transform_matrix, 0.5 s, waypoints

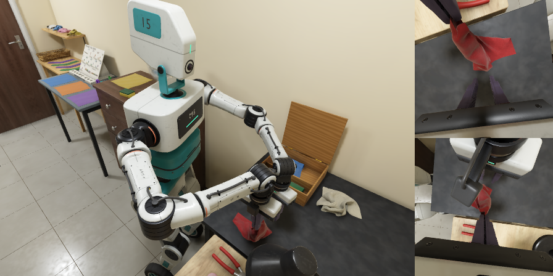R 488 -178 156, 3 11 -99, 95 -30 -1, 2. L 526 -42 75, -1 0 -100, -89 45 1, 35. Base. Camera 543 -704 883, -35 74 -58, 91 42 0
right matrix: 0.300 0.954 0.026 0.488 0.947 -0.301 0.114 -0.178 0.116 -0.009 -0.993 0.156; gripper: 0.002
left matrix: -0.447 -0.895 -0.007 0.526 -0.895 0.447 0.003 -0.042 0.001 0.007 -1.000 0.075; gripper: 0.035
base: 0.000 0.000 0.000

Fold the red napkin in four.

right matrix: 0.290 0.956 0.048 0.468 0.937 -0.293 0.188 -0.175 0.194 -0.010 -0.981 0.153; gripper: 0.000
left matrix: -0.544 -0.839 -0.005 0.528 -0.839 0.545 -0.003 -0.074 0.005 0.002 -1.000 0.045; gripper: 0.031
